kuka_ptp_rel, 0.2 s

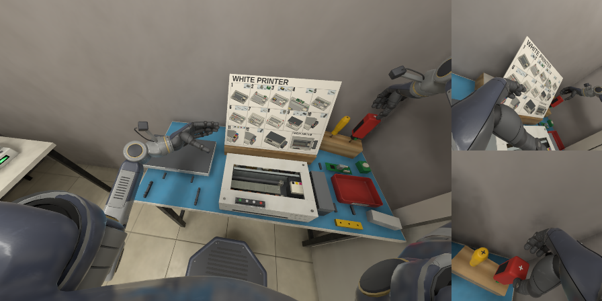R joints 50 92 -75 39 78 -64 3, 665 -508 1052, 0 0 -100, 97 -25 0, 58, tips 15 13 124, 21 86 125, 4 86 125, -12 86 122, -28 88 109. L joints 88 27 -81 108 101 -58 24, 444 110 1044, -6 -100 -7, -100 6 1, 96, tips 15 12 123, 21 -106 124, 4 -106 125, -12 -107 122, -28 -104 102. Torso joints 575. Base. Camera 107 10 1428, 59 9 -80, 15 -99 0

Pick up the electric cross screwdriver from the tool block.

R: PTP_REL {A1 0.48, A2 -2.55, A3 -1.80, A4 0.80, A5 -0.31, A6 2.93, A7 0.40}
R: GRIP(62.3)
L: PTP_REL {A1 0.10, A2 -0.19, A3 -0.14, A4 -0.25, A5 0.00, A6 -0.08, A7 -0.35}
SET_torso({t1 1.6})
